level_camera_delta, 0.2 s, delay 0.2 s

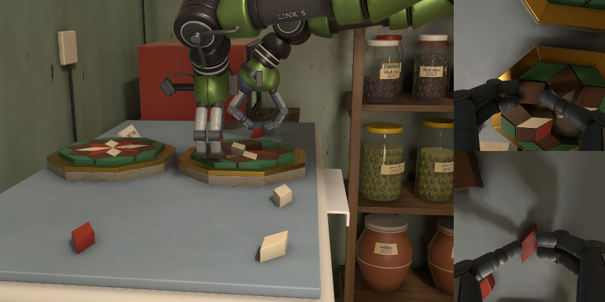R 66 247 1200, -1 100 0, 100 1 -3, 17, tips 0 -18 130, 12 16 131, -12 16 131. L -26 227 899, 0 100 0, 14 0 99, 24, tips 0 21 129, 12 -20 131, -12 -20 130. Base. Camera 273, 0 24 97, 100 2 0

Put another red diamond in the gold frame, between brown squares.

R500500500500500500483t500504497i500498499m500497499 L494483488500490500508t500504500i500496500m500496500 B500500500
